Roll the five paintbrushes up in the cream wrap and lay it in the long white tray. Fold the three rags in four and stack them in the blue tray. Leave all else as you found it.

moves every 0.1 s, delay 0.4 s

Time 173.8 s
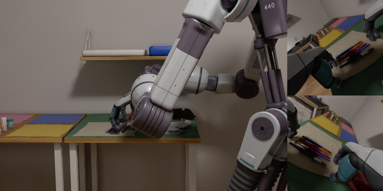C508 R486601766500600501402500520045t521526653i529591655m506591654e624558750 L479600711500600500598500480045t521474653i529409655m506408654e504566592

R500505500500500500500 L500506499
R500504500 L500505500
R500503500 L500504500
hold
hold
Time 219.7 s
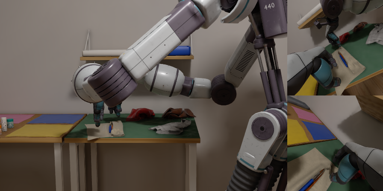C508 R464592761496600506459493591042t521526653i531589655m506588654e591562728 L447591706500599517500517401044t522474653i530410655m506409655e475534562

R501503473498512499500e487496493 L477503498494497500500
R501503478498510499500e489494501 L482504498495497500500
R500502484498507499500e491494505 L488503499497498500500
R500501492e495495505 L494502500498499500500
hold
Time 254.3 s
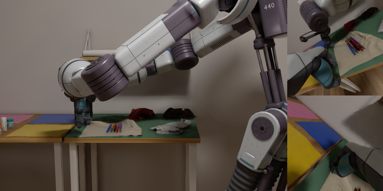C508 R429603763500600501483499599000t522547654i530562655m506560655e547521734 L429593702500600500508500400044t522474653i530410655m506409655e469530571

hold
R500501500
hold
hold
hold
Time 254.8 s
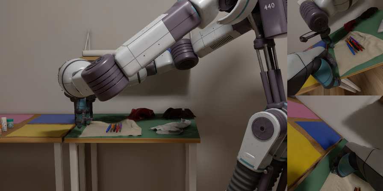C508 R429604763500600501484499599000t522547654i530562655m506560655e547521734 L429593702500600500508500400044t522474653i530410655m506409655e469531571

L500506506500502500500t500497500i500503500m500503500
L501511512500504500500t500495499m500502499
L501513515500505500500t500499500i500501500m500502500
L500512515500505500500t500498500i500502500m500501500
L500512515500505501500t500494499i500505499m500503500
L501511513500505501500t500499500i500501500m500501500
L501507508t500501500
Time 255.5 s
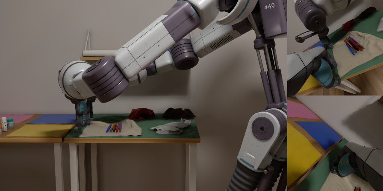C508 R429604763500600501484499599000t522547654i530562655m506560655e547521734 L429596705500600500504500400039t522471653i530412655m506412654e469532574

L500502503500501500500
hold
hold
L500503501
L500506502
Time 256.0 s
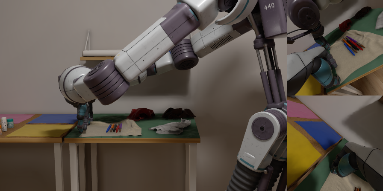C508 R429604763500600501484499599000t522547654i530562655m506560655e547521734 L430602712500600500496500400036t522470653i530414655m506413654e469535582

L500508502
L500507502
L500504501
hold
hold
L500501500
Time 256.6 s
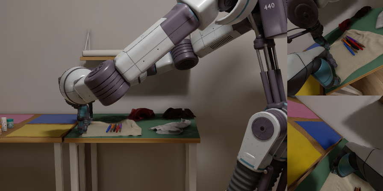C508 R429604763500600501484500599000t522547654i530562655m506560655e547521734 L430604712500600500496500400037t522471653i530413655m506413654e470536584

L500502500
L500503500
L500503500
L501503500
L501504500
hold
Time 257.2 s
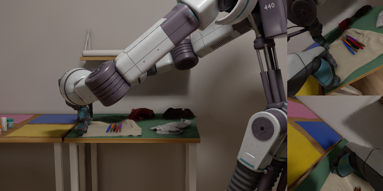C508 R429604763500600501484499599000t522547654i530562655m506560655e547521734 L430605713500600500496500400037t522471653i530413655m506413654e470537584

Li500499500
L500504500
Lt500500501
hold
hold
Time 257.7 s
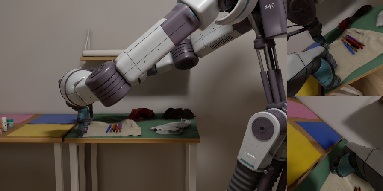C508 R430604762500600501484499599000t522547654i530562655m506560655e547521734 L430605713500600500496500400037t521471653i530413655m506413654e470537584

hold
Lt500498500i500501500m500502500
L500504501501500500500t500494500i500504500m500505500
L500503502
L500503503i500504500m500505500
L500503503t500494499i500504500m500505500
L501503503t500494499i500504500m500505500
L501503503t500494500i500505500m500505500
L501503503i500505500m500505500
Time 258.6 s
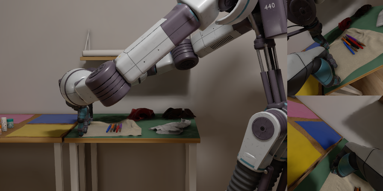C508 R430604762500600501484499599000t522547654i530562655m506560655e547521734 L430605713500600499496499400032t521468654i530416654m506417654e470537585

L500503503t501496500i500505500m500505500
L500504503t501494500i500505500m500505500
L500504503t501493499i500505500m500505500
L501504503i500505500m500505500
L501504503t500493500i500505500m500505500
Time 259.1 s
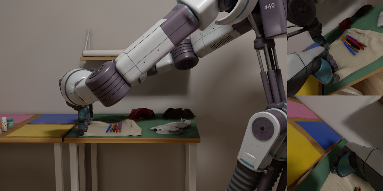C508 R429604763500600501484499599000t522547654i530562655m506560655e547521734 L430605714500600500496500400019t521463654i530422655m506424655e470537586

L500504502t500495500i500505500m500505500
L500504502t500495500i500505500m500505500
L500504503t500493499i500506500m500506500
L500504503i500506500m500505500
Lt500493499i500506499
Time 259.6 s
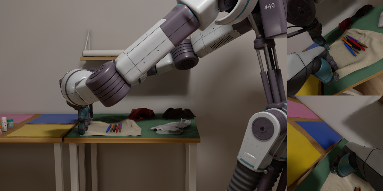C508 R429604763500600501484499599000t522547654i530562655m506560655e547521734 L430605716500600500496500400005t521457653i530430655m506432655e470538587

Lt501494498i500504498m500502499
Lt501487496i500509497m500504498
Lt502480493i499513495m501505497
Lt502478492i499515494m501505497
hold
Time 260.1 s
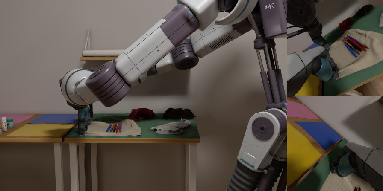C508 R429604763500600501484499599000t522547654i530562655m506560655e547521734 L430605717500600500496500400000t521454654i530435656m506439655e470538588

L500503500
R501498501500501502500 L501501500500500502500
R503496501500503504500e509501513 L503498500500500504500t502479493
R505494500499504507500 L505494501500500507500
R506492500499505509500 L505490501500500509500
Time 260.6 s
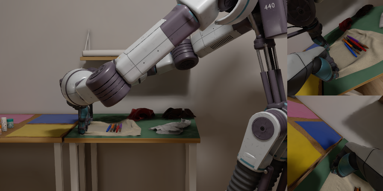C508 R429604763500600501484499599000t522547654i530562655m506560655e547521734 L430605717500600500496500400000t521452654i530435655m506442653e470538588

R508492500499505510500 L507489500501500510500
R508490500499504511500 L508489499501500511500
R508490500500503512500 L508489499500500512500
R509489500500501512500 L508488500500500512500
R510489500500500512500 L509488500500501512500
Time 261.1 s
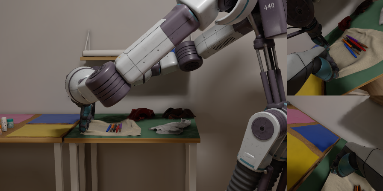C508 R431601763488599501490498600000t521547654i530562655m506560655e553523740 L431602717488599500496500400000t521451654i530435656m506442653e470538586

R511489500500500513500 L510488500500500513500
R511490500500500513500e528508517 L511490500500500513500
R512491500500500512500 L511491500500500513500
R512491500500500512500 L511492500500500512500
R512494499500500513500 L513494499500500512500
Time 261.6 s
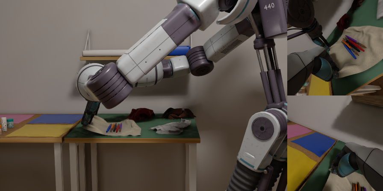C508 R435594763466594502494496600000t521546654i530561654m506560655e567530751 L435595717466594502496500400000t521451654i530434656m506442653e472538580

R513495499500499513500 L513493500500500513500
R513494499500499513500 L514494500500500513500
R515496500500500513500 L515496499500500513500
R516497500500500512500e527511506 L516497500500500513500
R517499500500500512500e528510505 L518498500500500513500
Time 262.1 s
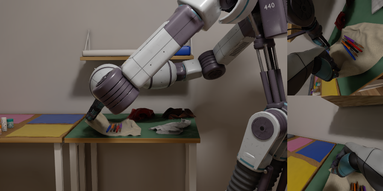C508 R441588762445583503496494600000t521546654i530561654m506560655e583535758 L440590717445584503496500400000t521451654i530434656m506442653e477542577

R518500500501500513500e529512503 L519498500500500513500
R520500500501500513500e530512501 L521500499500500512500
R520501499500500511500 L520501499500499511500
R516500500500500509500 L516500500500499510500
R513502500500500507500 L513502500500500507500
